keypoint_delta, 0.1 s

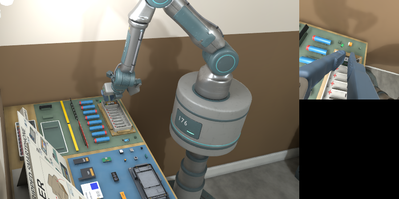R -74 901 1340, -24 80 56, 92 0 39, 12. Base. Camera 958, 7 55 83, 99 -13 0

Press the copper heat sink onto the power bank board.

R506499503500501501500500501 B500500500
